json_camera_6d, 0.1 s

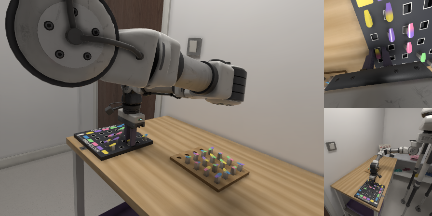R -125 129 801, -8 96 27, -69 -25 68, 22. Base. Camera 382, 9 -96 -27
{"arm": {"position": [-0.125, 0.129, 0.801], "rotation": [-0.717, 0.133, -0.684, -0.692, -0.249, 0.677], "gripper": 0.022}, "base": [0.000, 0.000, 0.000]}

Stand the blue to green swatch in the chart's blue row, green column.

{"arm": {"position": [-0.119, 0.107, 0.793], "rotation": [-0.717, 0.134, -0.684, -0.692, -0.249, 0.677], "gripper": 0.022}, "base": [0.000, 0.000, 0.000]}
